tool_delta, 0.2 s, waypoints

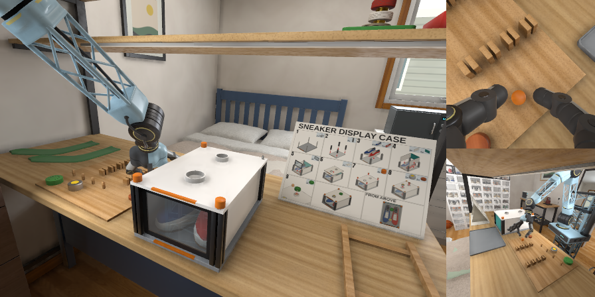R -245 358 746, -18 81 56, 94 -1 33, 31, tips 0 -28 175, 30 125 156, 0 26 178, -30 123 159. Base. Camera 421, 2 31 95, 100 -6 0

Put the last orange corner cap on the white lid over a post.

R494500508500500500501t500500500i500500500m500500500r500503497 B500500500
